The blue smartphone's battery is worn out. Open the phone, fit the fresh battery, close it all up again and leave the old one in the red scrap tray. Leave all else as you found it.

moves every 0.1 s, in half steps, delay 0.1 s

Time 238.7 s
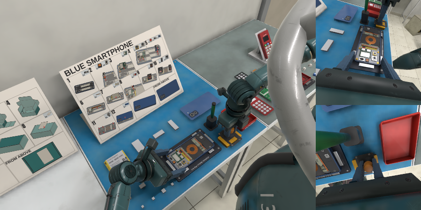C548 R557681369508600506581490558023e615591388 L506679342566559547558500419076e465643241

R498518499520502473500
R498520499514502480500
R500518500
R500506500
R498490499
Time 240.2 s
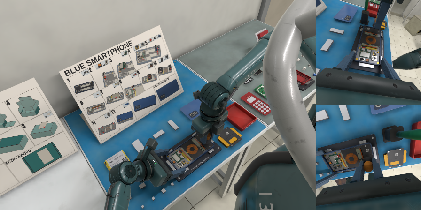C548 R529673356500600500581500558023e589591392 L506679342566559547558500419076e465643241

R451504477
R471500488
R488500495
hold
hold
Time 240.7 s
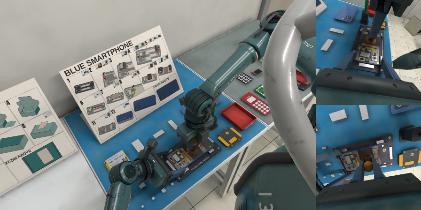C548 R522674353500600500581500558023e580592392 L506679342566559547558500419076e465643241

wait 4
R500510500
R499520502
R499522502
R499516502
R500516500
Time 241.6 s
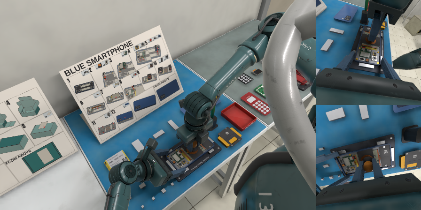C548 R521678353500600500581500558023e579594391 L506679342566559547558500419076e465643241

R500516500
R500510500
hold
R500504500
R500500500
R500496500
R500494500
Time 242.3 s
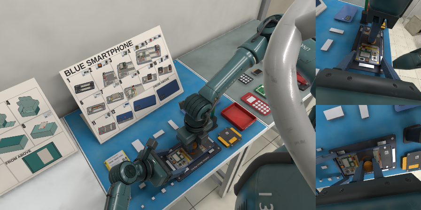C548 R521679353500600500581500558023e579594391 L506679342566559547558500419076e465643241

R498492499
R498492499
hold
hold
hold
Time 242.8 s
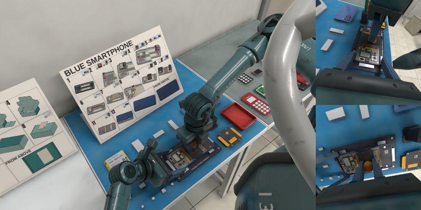C548 R521677353500600500581500558023e579594391 L506679342566559547558500419076e465643241

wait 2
R498486506 L500500500500500500515
R494476516
R490480544
R485494571 L500498500
R481502588 L498488499499500502500
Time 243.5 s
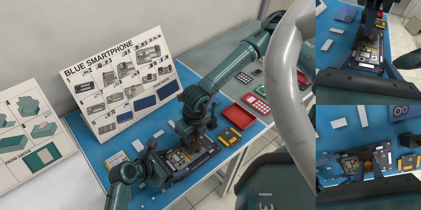C548 R519674361500600500581500558023e582591392 L506679342566559547558500419091e465643241

R479508594 L497478500498500506460
R481516594 L499472510494500510460
R485526589 L506474524490500512460
R489536579e488508498 L520490535490500512460
R493538565 L529508537493500512460
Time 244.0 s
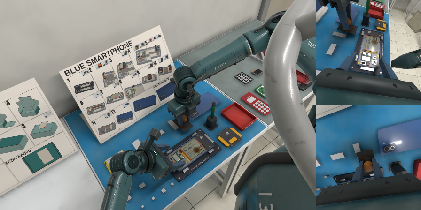C548 R515678383500600500581500558023e583592392 L506673345561566544558500419064e462640245

R496530536 L525512529495500509460
R500522513 L514508517496500505462
R499522502
R498526499501500498500 L502500501
R498524499507500488500
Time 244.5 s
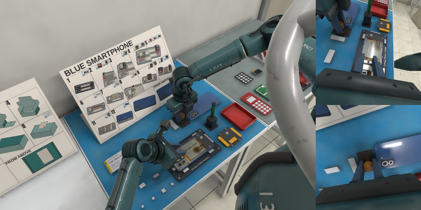C548 R514684390500600500581500558023e581595392 L511675350558571541558500419019e465638254

R498522499516500477500
R497522497522500471500 L497504503
R497522497520500473500
R497522497513500482500
R498520499505500491500
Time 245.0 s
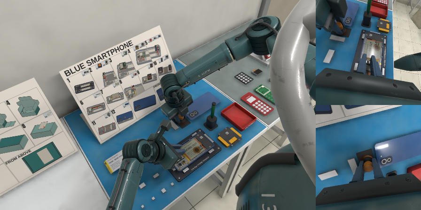C548 R514684389519597514579476557023e570594390 L511675350558571541558500419012e465638254

R500506500
R500488497499500502500
R503468487496500505500
R507452470493500512500
R512458445486500520500
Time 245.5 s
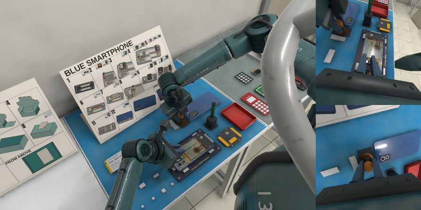C548 R514679388519597514579477557023e569593390 L511675350558571541558500419012e465639254

R518472426481500526500
R524482413481498523500
R527488408486496517500
R532498409494494508500e517502501
R533504413497494503500e500500500
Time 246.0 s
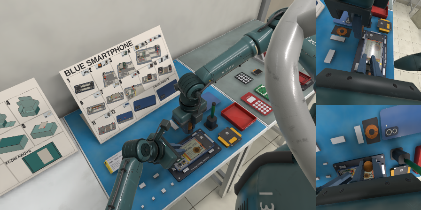C548 R520673367500600501580499560023e584590392 L511675350558571541558500419012e465638254

R526506435
R514502462498498499500
R507502485
hold
R500502500
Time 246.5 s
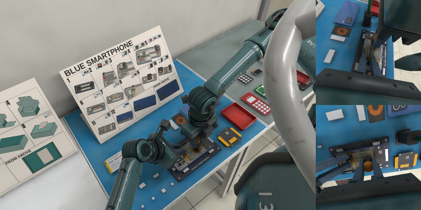C548 R524674355500600500578500562023e583591392 L511675350558571541558500419012e465639254

hold
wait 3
R499510502 L505506507
R499518502 L509510511
R499520502 L509514508
R498514499 L506510505
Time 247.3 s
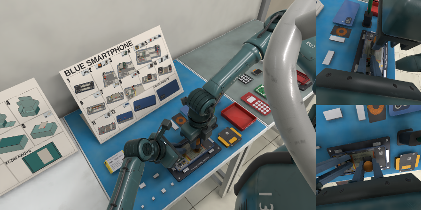C548 R524677355500600500578500562023e583592392 L512677351558571541558500419012e466639255

R498512499 L503508503
R498512499 L500504503
R500510500 L499504502
R500506500 L499502502
L499504502
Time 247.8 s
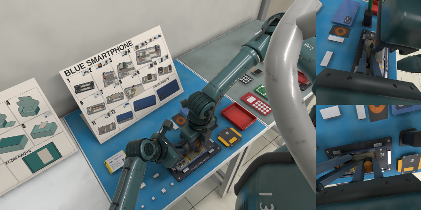C548 R524679355500600500578500562023e582593392 L512678352558571541558500419012e467640255

L499504502
L499506502
hold
L499506502
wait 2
L500504500499500502497
hold
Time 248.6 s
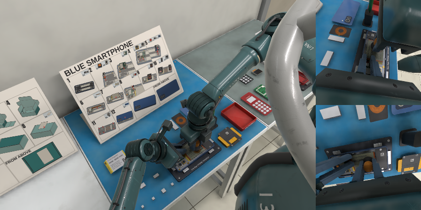C548 R524679355500600500578500562023e582593392 L512679352558570541558500419012e467640256

L500504500500500500497
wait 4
L502502501
L502500501
L500496500
L500494500
L500492500
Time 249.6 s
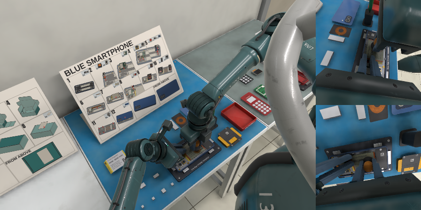C548 R524679355500600500578500562023e582593392 L512679352557571541558500419010e467640256

L499494502500500500497
L499496502
R500500500 L500502500
hold
hold
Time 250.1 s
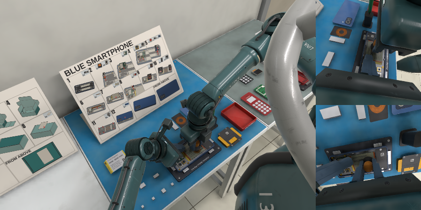C548 R524679355500600500578500562023e582593392 L512677352558571541558500419000e467639256

hold
hold
R499502502 L501500498
L503498497500500500513
R500504500
hold
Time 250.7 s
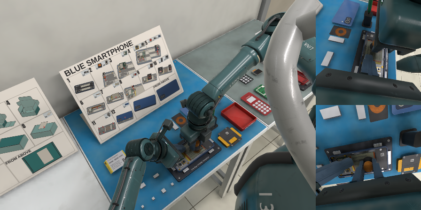C548 R524679355500600500578500562023e582593392 L512677352558571541558500419003e467639255

R500506500
R500508500
L498502499
hold
L500504500
hold
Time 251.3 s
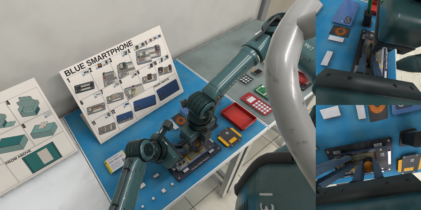C548 R524679355500600500578500562023e582593392 L512678351557571541558500419013e467640255

hold
L499502502
L499504502
L499504502
L499504502
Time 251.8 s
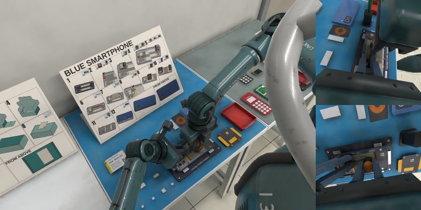C548 R524679355500600500578500562023e582593392 L512678352557571541558500419013e467640255

L499506502
hold
L499508502
hold
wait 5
L499506502499500502495
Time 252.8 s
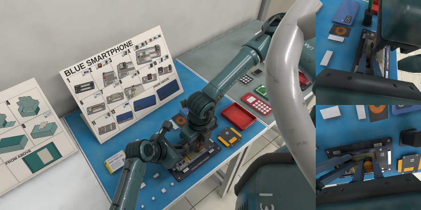C548 R524679355500600500578500562023e582593392 L512679352558570542558500419013e467640255

hold
L499506502499500502496
L500504500498500499497
hold
L500504500500500500497
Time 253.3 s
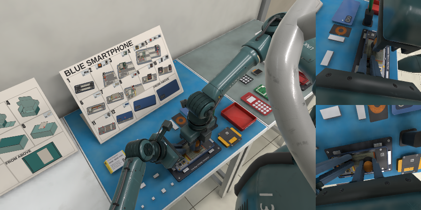C548 R524679355500600500578500562023e582593392 L512679352558570541558500419010e467640255

L500504500499502502497
L500504500499502502497
L500504500500500500497
L500504500500500500497
L500504500500500500497
L500504500499500502497
